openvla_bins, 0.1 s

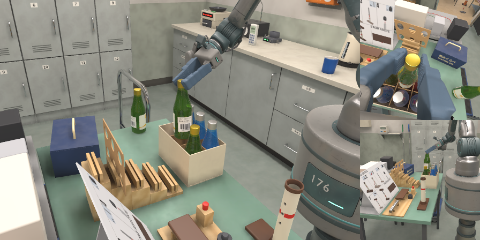R -5 -118 916, -69 69 -22, -55 -31 77, 28. Base. Camera 628, 3 -89 -46

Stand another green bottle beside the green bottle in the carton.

127 130 129 128 128 128 0 128 128 128
